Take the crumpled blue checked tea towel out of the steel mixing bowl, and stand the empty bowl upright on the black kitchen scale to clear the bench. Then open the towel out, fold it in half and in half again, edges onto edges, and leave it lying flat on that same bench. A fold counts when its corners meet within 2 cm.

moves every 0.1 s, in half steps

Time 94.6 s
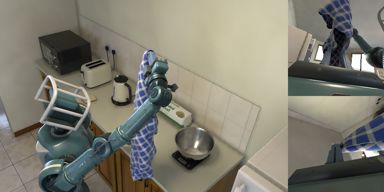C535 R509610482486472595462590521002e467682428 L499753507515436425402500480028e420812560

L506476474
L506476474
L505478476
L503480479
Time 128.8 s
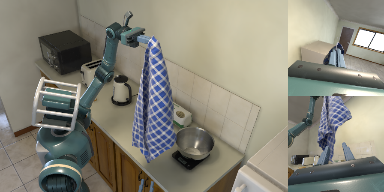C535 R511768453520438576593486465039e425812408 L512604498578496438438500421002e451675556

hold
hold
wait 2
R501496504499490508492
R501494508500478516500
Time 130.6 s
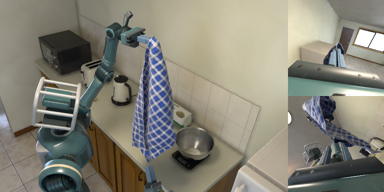C535 R512756466477434572541560569031e450805415 L511604498578496438438500422002e451675556

R502484512502458531500e520494531
R501488508501472520500e510498528
R499494504501486510500
R500498502
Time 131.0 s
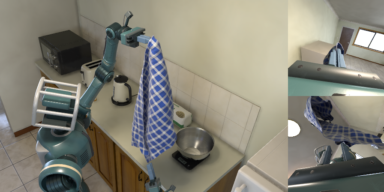C535 R512754467474430567520564574031e453804421 L511604498578496438438500421002e451675555

hold
hold
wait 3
R497492508
R494482517
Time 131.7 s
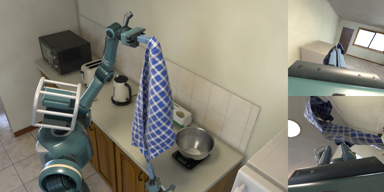C535 R512753468474430567520564574031e453804421 L512604498578496438438500421002e451675556

R489474523
R489474523
R489472523
R491472525
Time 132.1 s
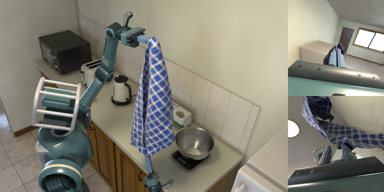C535 R509747473474430567520564574031e452805423 L512604498578496438438500421002e451675556

R489474523
R491480519
R495488509
R497496504
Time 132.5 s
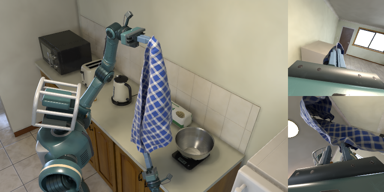C535 R508744476474430567520564574031e452805425 L512604498578496438438500421002e451675555

R500500500
hold
hold
hold
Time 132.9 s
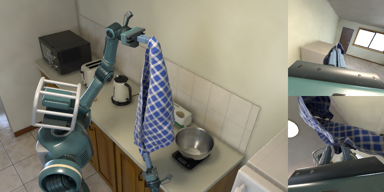C535 R508744476474430567520564574031e452805425 L512604498578496438438500421002e451675555

R500500500500500500468
hold
hold
hold
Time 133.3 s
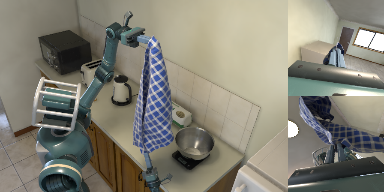C535 R508744476474430567520564574006e452805425 L512604498578496438438500421002e451675555

hold
hold
hold
hold
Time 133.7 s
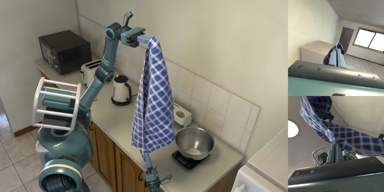C535 R508744476474430567520564574002e452805425 L512604498578496438438500421002e451675555

hold
hold
hold
hold
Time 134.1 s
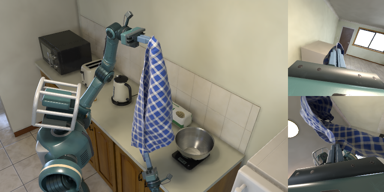C535 R508744476474430567520564574002e452805425 L512604498578496438438500421002e451675555

hold
hold
hold
hold
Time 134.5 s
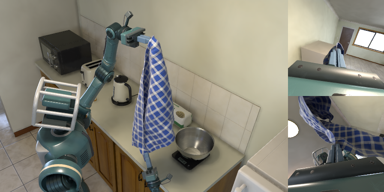C535 R508744476474430567520564574002e452805425 L512604498578496438438500421002e451675555

hold
hold
hold
hold
hold
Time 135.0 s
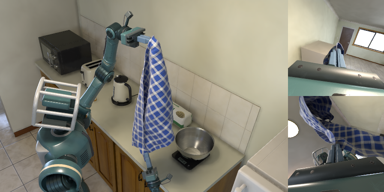C535 R508744476474430567520564574002e452805425 L512604498578496438438500421002e451675555

hold
hold
hold
hold
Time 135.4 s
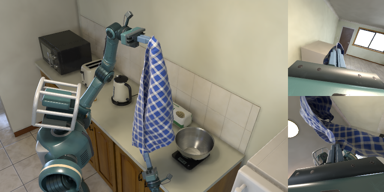C535 R508744476474430567520564574002e452805425 L512604498578496438438500421002e451675555

hold
hold
hold
hold
hold
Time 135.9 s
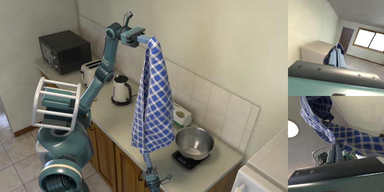C535 R508744476474430567520564574002e452805425 L512604498578496438438500421002e451675555

R500500500495506495500 L502510531
R500498502491514491500 L505520565502498500500
R501496504488522486500 L508528592502496502500
R501496508486524486500 L507534598502496502500
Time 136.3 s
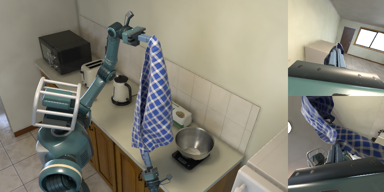C535 R508743477477437574533567567002e452805423 L513608512580497440440500420002e452679564

R499494506482526483500 L505540602502496502500e500540579
R501492506482528483500 L501546609504494503500e493544582
R501488510480530481500 L498552619506494501500e491550584
R500486512480530481500 L493558624506494501500e487556585
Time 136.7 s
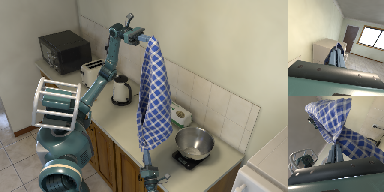C535 R508741479486450586553569549002e451805418 L513618536582499443443503418002e452689581

R500490512479532479500 L487566629506492501500e476562586
R501494508479534479500 L481570629508490501500e469564581
R501492506477536477500 L472578631512488502500e459568579
R501488508477538477500 L464580632514488502500e447570576
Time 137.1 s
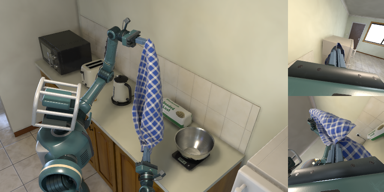C535 R509739481502466594573565522002e451804411 L508633562586503449449508414002e445703599

R502484512475538476500 L456586631516488502500e438570570
R502478516473538474500 L448588628518488502500e429570563
R504470519473534472500 L439588623520486503500
R505466523474528470500 L430586618522484505500
